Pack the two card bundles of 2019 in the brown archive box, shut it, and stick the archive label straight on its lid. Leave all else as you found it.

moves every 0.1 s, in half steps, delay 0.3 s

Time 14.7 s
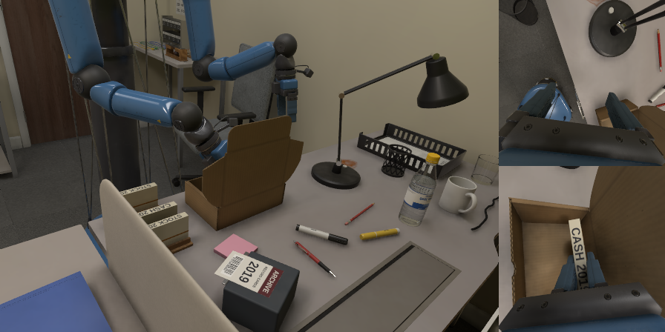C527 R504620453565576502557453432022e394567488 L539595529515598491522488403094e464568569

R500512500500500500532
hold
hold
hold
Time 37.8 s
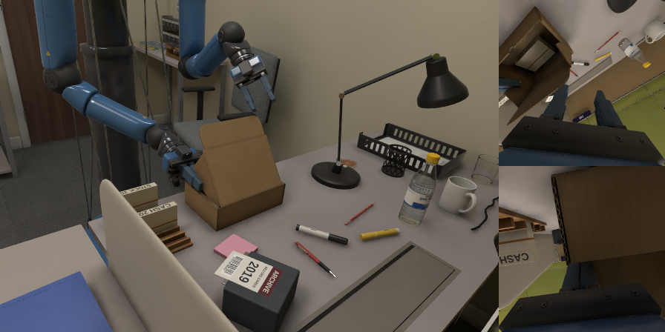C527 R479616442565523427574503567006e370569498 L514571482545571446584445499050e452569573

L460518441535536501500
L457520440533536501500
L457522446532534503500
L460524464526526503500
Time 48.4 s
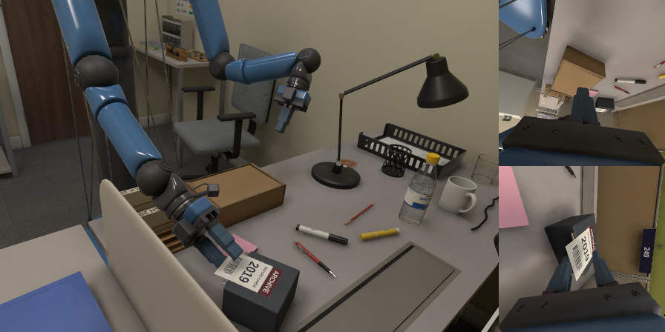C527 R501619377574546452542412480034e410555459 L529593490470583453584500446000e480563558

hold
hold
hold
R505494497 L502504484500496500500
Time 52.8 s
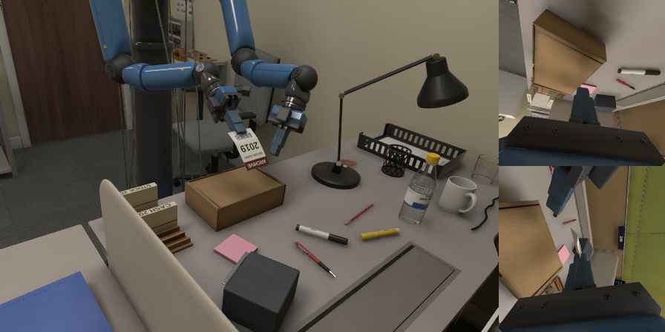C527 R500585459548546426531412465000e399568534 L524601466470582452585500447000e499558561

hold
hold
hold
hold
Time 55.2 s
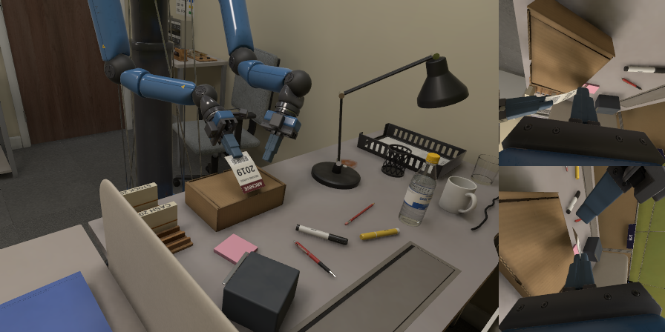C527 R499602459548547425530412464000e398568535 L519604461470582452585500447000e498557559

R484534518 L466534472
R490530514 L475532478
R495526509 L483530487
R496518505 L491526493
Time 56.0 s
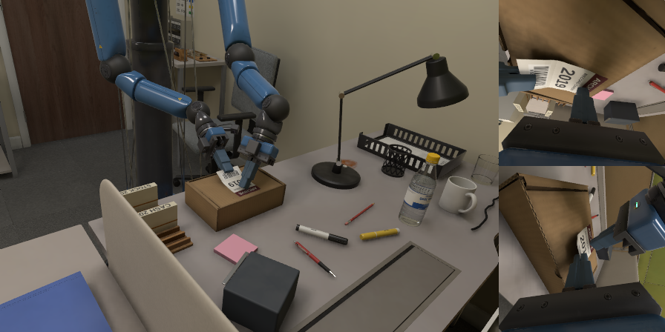C527 R494618465548546426530412464000e394568537 L504619448469582452584500446000e495553549

R498494499
R498496501500500500500
R498498501
hold
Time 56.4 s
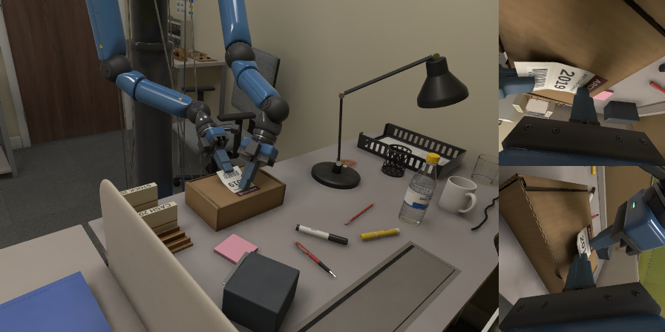C527 R494617465548547425530412464000e395568537 L504619448469582451584499446000e495552549

hold
R498498501
R493494509
R484486514
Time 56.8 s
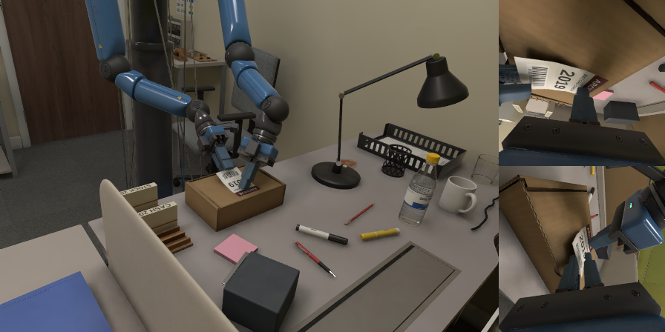C527 R494617466548546425530411464014e394568537 L504619448470582451584499446000e495552549

R471476513502500501540 L499516502
R454468495500500500540 L499506502
R439462475500500500540 L497494503
R430458462500500500540 L487488517
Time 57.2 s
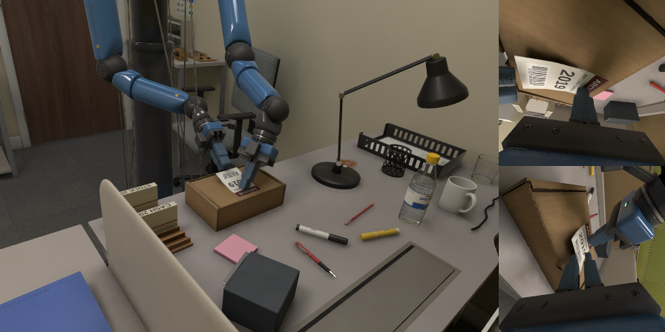C527 R491614468548546425530412464014e391569538 L504619448469582451584499446000e495552549

R430458460500500500540 L477484529
R444466470498500499540 L471496536
R466478482498500499530 L474510532
R484490489 L484522518
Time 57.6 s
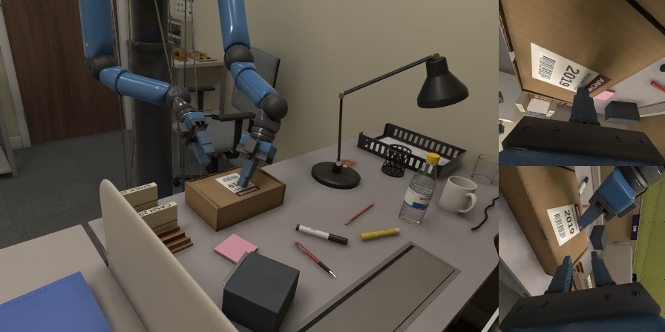C527 R477606462548547426530412463043e380569543 L503618450469582452584500446000e494554551

R497498495 L497524503
L501516498
L502514501
L500504500
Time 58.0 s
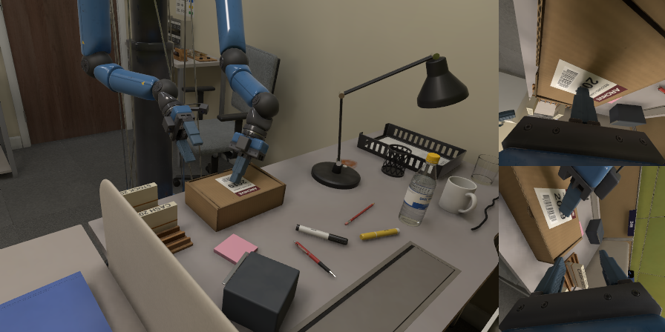C527 R470601459548547426530412464071e376568547 L498620456470582452584499446000e490559558

L499494502
L487486515
L475484530
L471498536
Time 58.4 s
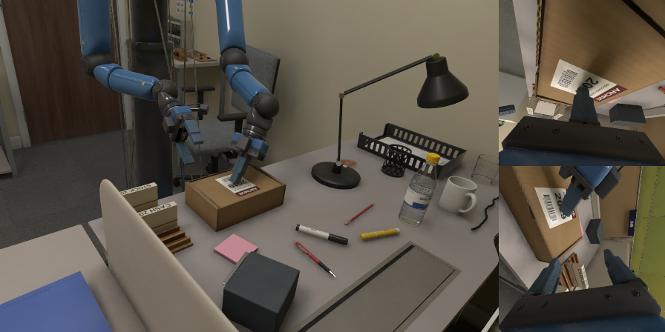C527 R470602459548547426530412464080e376568547 L498620456469582452584500446000e490559558

L475512530
L485520517
L496524505
hold
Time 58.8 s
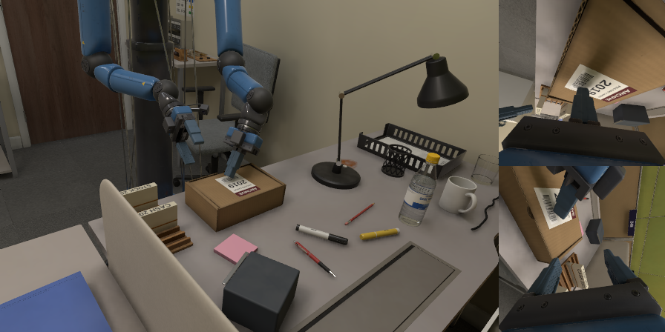C527 R470601459548547426530412464080e376568547 L493619462470582452584500446000e487562564

L502516501
hold
hold
hold
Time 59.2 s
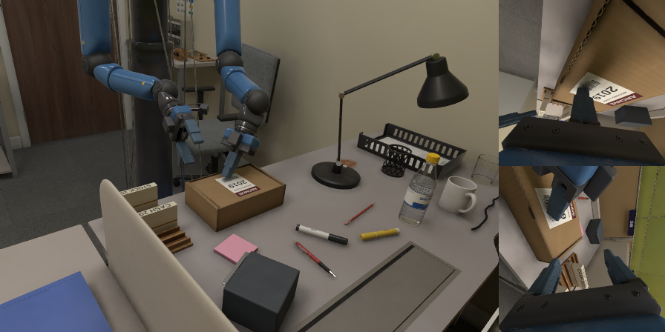C527 R470601459548546426530412464080e376568547 L492620463469582451584499446000e486563567

hold
R505502495
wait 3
L502502501
L503486503502500499540
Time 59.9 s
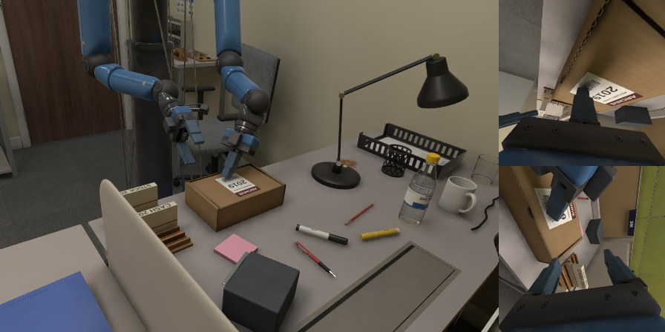C527 R471602459548546426530412464080e376568546 L492620463469582451584500446000e486563567

L509458513502500501540
L516436525500500500540
L526432542500500500540
L532436555500500500540
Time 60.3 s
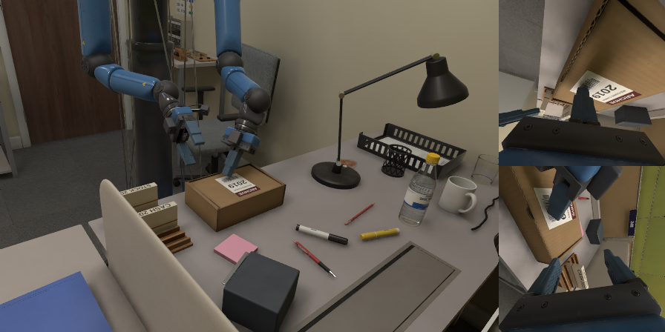C527 R471602458548547426530412464080e376569546 L493618464469582452584500446000e486563567

L535442560500500500540
L535446553500500500538
L527460539
L514476525
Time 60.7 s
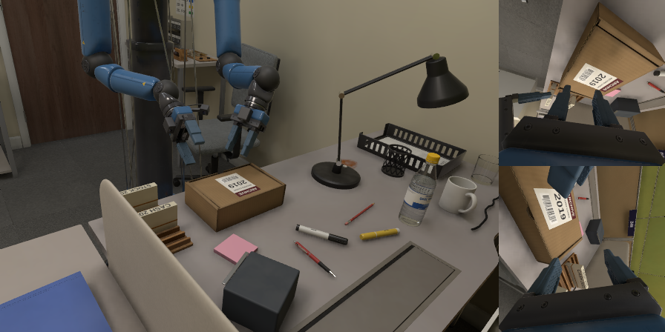C527 R471602459548547426530412464080e376569546 L499603474470582452584500446050e486565574

L507488512
hold
hold
hold
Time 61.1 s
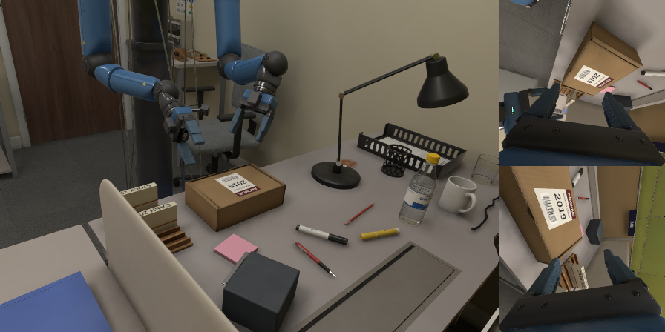C527 R471602459548547426530412464080e376569546 L504595482470582452584500446080e486566579

hold
L501500498
hold
hold
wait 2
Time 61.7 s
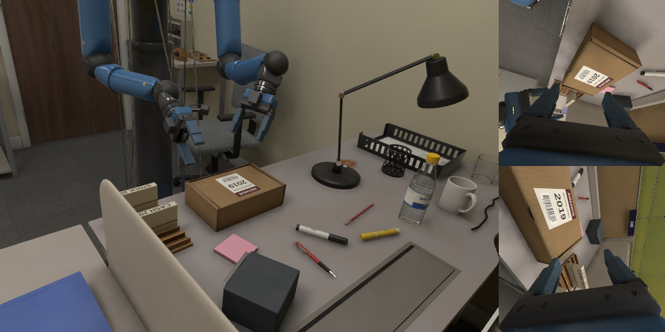C527 R471602459548547426530412464080e376569546 L504595482470582452584500446080e486566579

hold
hold
hold
hold
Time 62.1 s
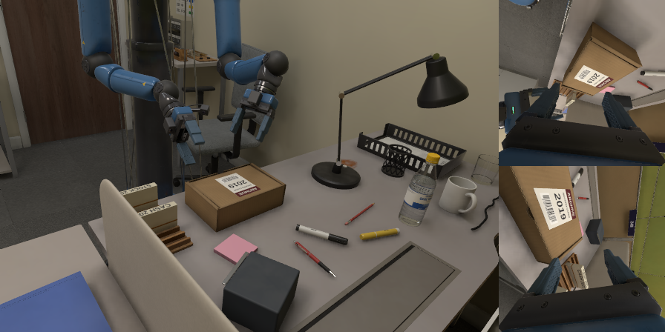C527 R471602459548547426530412464080e376569546 L504595482470582452584500446080e486566578

hold
hold
hold
hold
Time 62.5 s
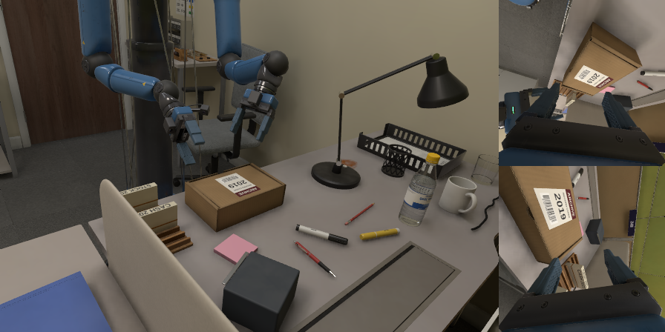C527 R471602459548547426530412464080e376569546 L504595482470582452584500446080e486566578

done
